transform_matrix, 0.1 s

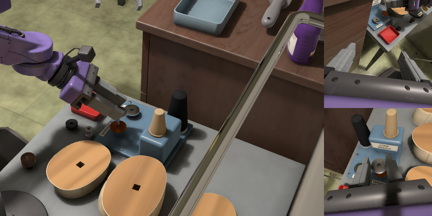R 558 87 97, 67 45 -58, 56 -83 0, 34. L 351 322 158, 58 -59 -56, -64 -76 15, 94. Camera 1088 -497 838, -42 59 -68, 78 62 6
right matrix: 0.482 0.560 0.674 0.558 0.330 -0.828 0.453 0.087 0.812 0.004 -0.584 0.097; gripper: 0.034
left matrix: 0.511 -0.638 0.576 0.351 -0.275 -0.756 -0.594 0.322 0.814 0.145 -0.563 0.158; gripper: 0.094

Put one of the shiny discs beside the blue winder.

right matrix: 0.511 0.481 0.713 0.569 0.283 -0.877 0.388 0.114 0.812 0.004 -0.584 0.101; gripper: 0.000
left matrix: 0.511 -0.638 0.576 0.351 -0.276 -0.756 -0.593 0.321 0.814 0.144 -0.563 0.158
